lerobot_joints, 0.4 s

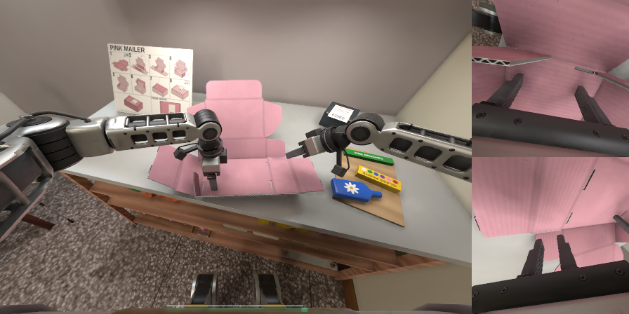R joints 62 63 -77 108 82 -46 16, 475 -194 65, 36 48 -80, -49 83 28, 23. L joints 75 25 -93 95 75 -83 -15, 425 72 15, 0 1 -100, 100 7 0, 88. Torso joints 387. Base. Head 0 49. Camera 115 0 458, 66 0 -75, 0 -100 0
{"right_j1.pos": 62.1, "right_j2.pos": 63.2, "right_j3.pos": -76.8, "right_j4.pos": 108.1, "right_j5.pos": 81.7, "right_j6.pos": -46.5, "right_j7.pos": 15.6, "right_grip.pos": 21, "left_j1.pos": 74.5, "left_j2.pos": 25.4, "left_j3.pos": -92.5, "left_j4.pos": 95.1, "left_j5.pos": 75.1, "left_j6.pos": -83.1, "left_j7.pos": -15.3, "left_grip.pos": 80, "t1.pos": 387.4, "forward.pos": 0.0, "left.pos": 0.0, "turn_left.pos": 0.0, "pan.pos": -0.1, "tilt.pos": 48.7}

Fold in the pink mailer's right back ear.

{"right_j1.pos": 55.6, "right_j2.pos": 53.0, "right_j3.pos": -68.1, "right_j4.pos": 76.3, "right_j5.pos": 114.4, "right_j6.pos": -49.4, "right_j7.pos": -35.0, "right_grip.pos": 0, "left_j1.pos": 73.4, "left_j2.pos": 24.8, "left_j3.pos": -93.3, "left_j4.pos": 93.4, "left_j5.pos": 74.7, "left_j6.pos": -82.2, "left_j7.pos": -15.9, "left_grip.pos": 81, "t1.pos": 386.4, "forward.pos": 0.1, "left.pos": 0.0, "turn_left.pos": 0.0, "pan.pos": -0.1, "tilt.pos": 48.7}
